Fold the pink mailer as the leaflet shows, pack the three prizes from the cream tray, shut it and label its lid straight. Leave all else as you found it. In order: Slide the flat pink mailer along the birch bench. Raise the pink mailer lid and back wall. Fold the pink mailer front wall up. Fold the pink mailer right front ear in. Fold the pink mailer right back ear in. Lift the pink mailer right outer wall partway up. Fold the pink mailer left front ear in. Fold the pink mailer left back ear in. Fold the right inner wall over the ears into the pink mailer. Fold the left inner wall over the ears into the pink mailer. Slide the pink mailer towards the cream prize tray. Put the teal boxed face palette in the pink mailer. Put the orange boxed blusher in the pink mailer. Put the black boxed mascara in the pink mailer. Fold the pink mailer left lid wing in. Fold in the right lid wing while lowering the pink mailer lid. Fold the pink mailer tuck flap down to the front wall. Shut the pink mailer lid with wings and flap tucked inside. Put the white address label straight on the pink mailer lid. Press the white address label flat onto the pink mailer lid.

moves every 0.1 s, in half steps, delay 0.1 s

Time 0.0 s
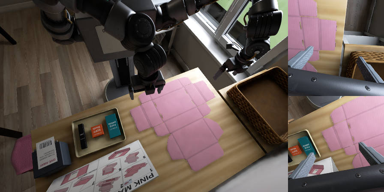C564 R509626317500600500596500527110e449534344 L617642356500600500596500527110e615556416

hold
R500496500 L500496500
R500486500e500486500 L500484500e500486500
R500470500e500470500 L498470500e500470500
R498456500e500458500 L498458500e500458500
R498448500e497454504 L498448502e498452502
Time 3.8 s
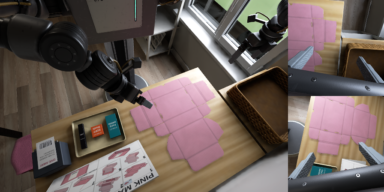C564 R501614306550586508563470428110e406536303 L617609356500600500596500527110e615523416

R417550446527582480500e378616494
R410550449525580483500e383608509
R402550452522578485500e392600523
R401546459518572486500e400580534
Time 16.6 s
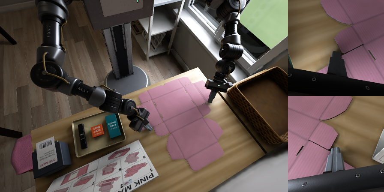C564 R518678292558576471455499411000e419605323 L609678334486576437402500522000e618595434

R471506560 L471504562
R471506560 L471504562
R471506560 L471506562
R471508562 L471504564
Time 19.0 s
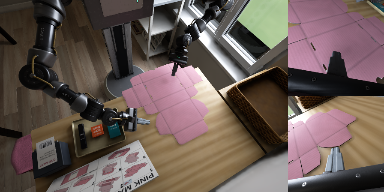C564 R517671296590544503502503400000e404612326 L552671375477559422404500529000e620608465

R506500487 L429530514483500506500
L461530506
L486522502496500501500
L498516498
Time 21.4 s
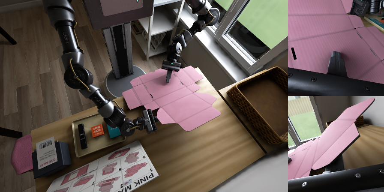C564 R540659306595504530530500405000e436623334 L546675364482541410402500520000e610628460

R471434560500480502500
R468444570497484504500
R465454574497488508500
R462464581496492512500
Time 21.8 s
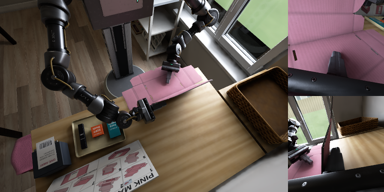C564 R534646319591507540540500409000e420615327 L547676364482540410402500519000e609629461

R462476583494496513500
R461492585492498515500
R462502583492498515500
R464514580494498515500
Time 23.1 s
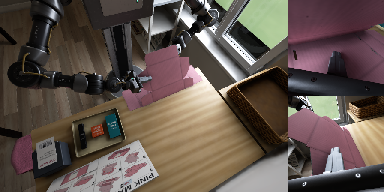C564 R517648353586530541543500410000e396609326 L547676364482540410402500519000e609629461

hold
hold
R520484462505498493500
R537468425509498483500
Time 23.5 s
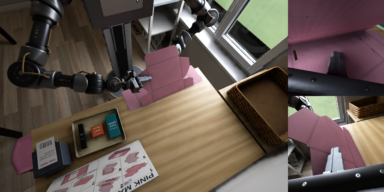C564 R518648353586531541543500410000e396609326 L547676364483540410402500519000e609629461

R548468402509500481500
R548480402509500483500
R544492407506502487500
R537504410506504489500
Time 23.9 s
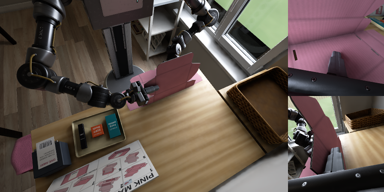C564 R527642334589517543544501410000e404610325 L547676364482540410402500519000e609629461

R524516417503508492500
R509524421503510496500 L500512502506502499500
R486524429500512502500 L500500500509506495500
R462518438497514506500 L498486498513512494500
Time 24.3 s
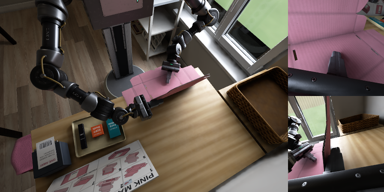C564 R531645317591512539539501408000e414612325 L546676364482541411402500520000e609628460

R433508448497512510500 L495482489520524489500
R412500467496510512500 L492490483529536484500
R409504503496512512500 L497498481533542479500
R417512541496514512500 L500502484533544479500
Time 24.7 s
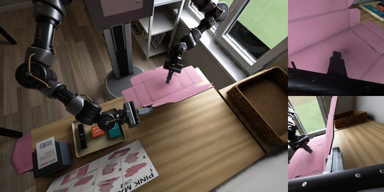C564 R516647308593519530531501405000e404609325 L546674361470556423408505539000e615617453

R429518569497514510500 L502504486533546479500
R438520582497514508500e407500531 L504502486535546479500e492418398
R443522587499514506500e419502533 L502502486535544479500
R445524587499516506500 L502504486533542479500
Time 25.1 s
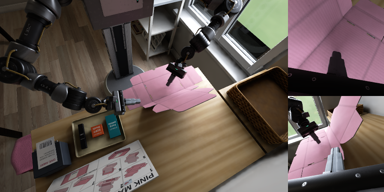C564 R502651322595526520520500402000e382608330 L546674358460577450426505567000e617600436

R451526590499516506500 L501510490525532483500
R461526591499514504500 L503514494516518490500
R474528597500514502500 L502520500507508497500
R484530599500516500500 L502522502
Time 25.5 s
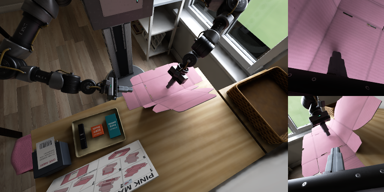C564 R492656341595530508509500400000e368611338 L546677356460587470441500581000e612591420

R492532598500516498500 L500516502
R496534596501516496500e500568544 L500516502
R500534595501514496500e506576553
R502536597501516496500e508586568
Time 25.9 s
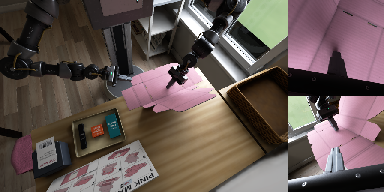C564 R490663362596528497497500400000e365622347 L546677356459586470441500581000e611592420

R505540594501516496500
R510550588501518496500
R525566564500518498500
R539578540498518498500
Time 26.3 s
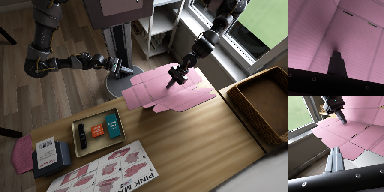C564 R491672381596526486485501401000e368641363 L546677356459586470441500581000e611592420

R549568511498514498500
R553550494500510498500
R556524476
R551502469
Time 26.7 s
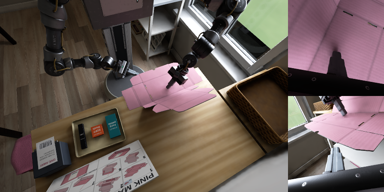C564 R501685383594524477476500403000e378654375 L546677356459586470441500581000e611592420

R531476482501500504500
R510454497501502506500
R504442501503500510500e507494481 L500516502502500498500
R510442497504500515500e518492470
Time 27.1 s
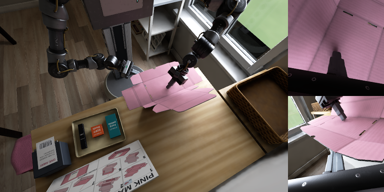C564 R507679380593527476475500403000e384655373 L546677356459586470441500581000e612592420

R520446487505500521500e534492462
R527450480507498523500
R531458468508498527500
R532464462508498527500
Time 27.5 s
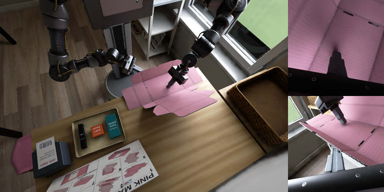C564 R510669378588542478476501403000e390653365 L546677356460587470441500581000e611592420

R530474458505500523500
R526484459503500521500
R524492459505500519500e580376380
R523500453505500521500e588372397
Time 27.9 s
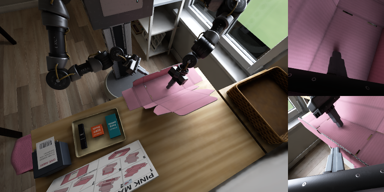C564 R515664371580557481476500403000e403639344 L547677356460587470441501581000e611592419

R521512453505500523500e587388428
R519518452505500523500e578404451
R514518460505502519500e557432470
R508512473503502510500e530466486
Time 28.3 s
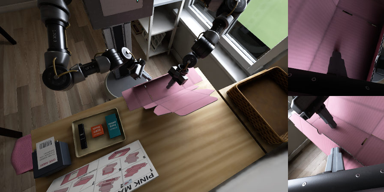C564 R519666363571569483476501403000e420616328 L547677356460586470441501581000e611592420

hold
R499504492
hold
hold
R484498510499500496500
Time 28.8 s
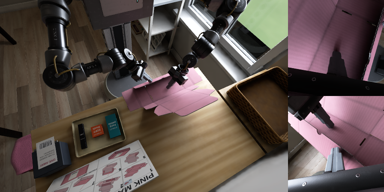C564 R520667361569570483476501403000e424612326 L547677356460587470441501581000e611592420

R465488533496500487500
R443492544496498483500
R432500541496498483500
R419516527496498485500
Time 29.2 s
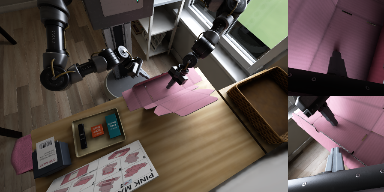C564 R514665367574565483477501403000e413621330 L547677356460586470441501581000e611592420

R409530515496496487500
R420540497497496492500
R443548476
R476536456498496500500
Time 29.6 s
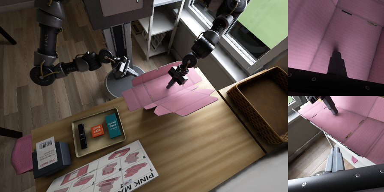C564 R496670371580558484479501402000e381639350 L547677356460587470441501581000e611592420

R500514445500492502500
R520494442501488504500
R536484449503484508500e550430422
R547482454503480510500e566430423
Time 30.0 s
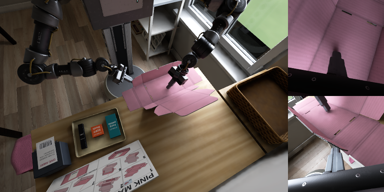C564 R495674361580559488485500401000e378630344 L547677356460587470441501581000e611592420

R552484459501478510500
R559490472501478510500
R564492491500478512500
R565496513500476512500
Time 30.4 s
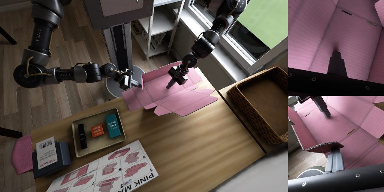C564 R505670353577564500499500400000e392618331 L547677356460587470441501581000e611592420

R560500533499476510500
R550502546499480508500
R541500550499486506500
R530500547499492504500
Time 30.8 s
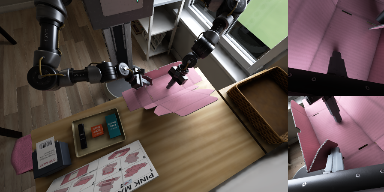C564 R518670359571569512516500401000e410615327 L547677356460587470441501581000e611592420

R520502545
R497502508500502498500
R469502451501510496500
R441500419501518492500e401492500
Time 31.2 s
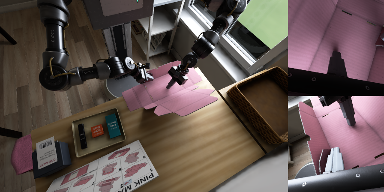C564 R521670367570570513519500402000e417616327 L547677356460586470441501581000e611592419

R422500426502524488500
R424502437502512486500
R442502437504490488500
R463502434503472490500
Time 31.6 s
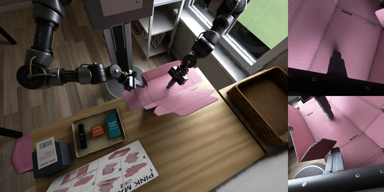C564 R507670352576565505507500400000e394616329 L547677356460587470441501581000e611592420

R475502438501464490500
R481504433501462490500
R488506426503462492500
R506508416503470494500
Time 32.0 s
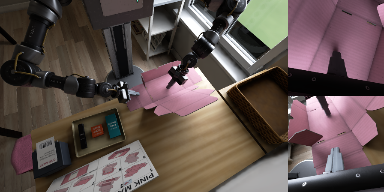C564 R500671338577559524530500405000e388610328 L547677356460587470441501581000e611592420

R530512407503480494500
R548516408503488496500
R559520415503492496500
R557518454
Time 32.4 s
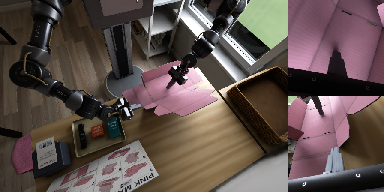C564 R505673320574555538545500411000e403607324 L547677356460587470441501581000e611592420

R550512503498500502500
R526502542497504506500
R496484556497506508500
R489472559494508511500
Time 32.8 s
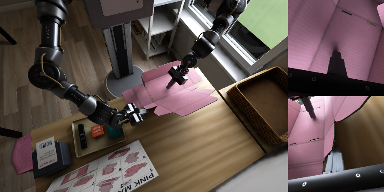C564 R515675318573556539546501411000e415608324 L547677356460586470441501581000e611592420

R506466559492510513500
R528470561494510515500
R540478558494510515500
R551492554494510515500
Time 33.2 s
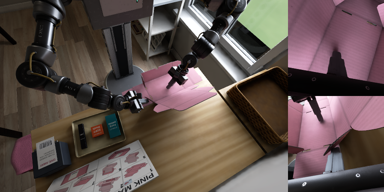C564 R515669330570564531540500408000e408605323 L547677356460587470441501581000e611592420

R558506545496512516500
R563512527496510514500
R567514512497506510500
R563512499499504506500
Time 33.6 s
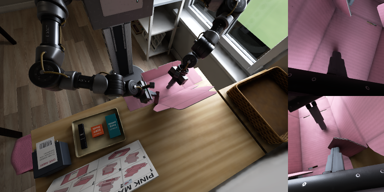C564 R527669339565572523533500406000e421605323 L547677356460587470441501581000e611592420

R554512490
R509502491500500498500
R451490503501496494500
R414484494503492490500
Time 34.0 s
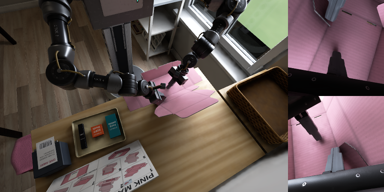C564 R536670339564574522531501405000e431605324 L547677356460586470441501581000e611592420

R411488471506490487500e398494491
R417494462507496481500e393504501
R421498470507504477500
R425500489508514475500
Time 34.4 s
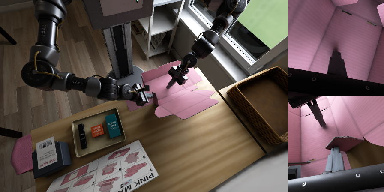C564 R519668335569567527536500407000e410605323 L547677356460587470441501581000e611592420

R430502508507522477500
R432504523505528479500
R433506533505532482500
R431508543504534486500
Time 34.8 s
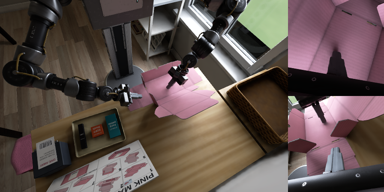C564 R503668336583553518522499402000e386612330 L547677356460587470441501581000e611592420

R432510551502534488500
R431512557499534490500
R431514557499534490500
R438526550500532486500
